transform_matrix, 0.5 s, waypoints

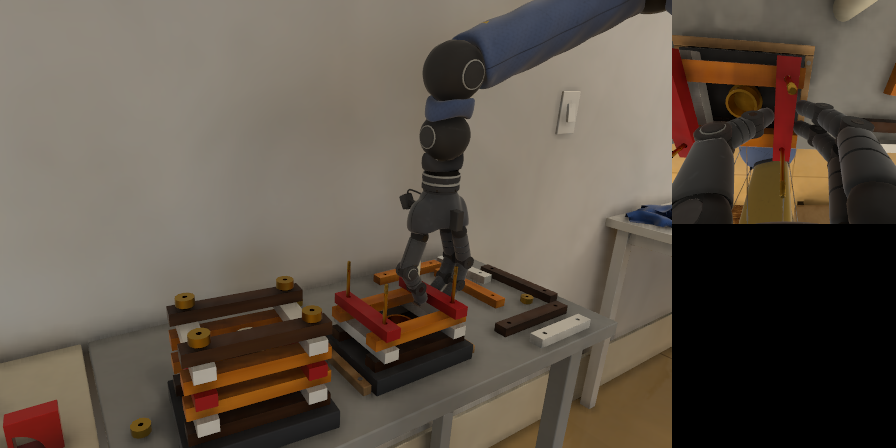R 623 -289 103, 0 -2 -100, -29 -96 2, 26, tips 0 -25 177, 15 24 178, -15 24 178. Base. Camera 261 379 456, 63 -72 -31, -75 -66 2
matrix: 0.958 -0.287 0.000 0.623 -0.287 -0.958 -0.017 -0.289 0.005 0.016 -1.000 0.103; gripper: 0.026; thumb: 0.000 -0.025 0.177; index: 0.015 0.024 0.178; middle: -0.015 0.024 0.178
base: 0.000 0.000 0.000

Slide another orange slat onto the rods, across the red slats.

matrix: 0.958 -0.287 0.001 0.623 -0.287 -0.958 -0.017 -0.292 0.005 0.016 -1.000 0.116; gripper: 0.033; thumb: 0.000 -0.027 0.177; index: 0.015 0.028 0.178; middle: -0.015 0.027 0.178
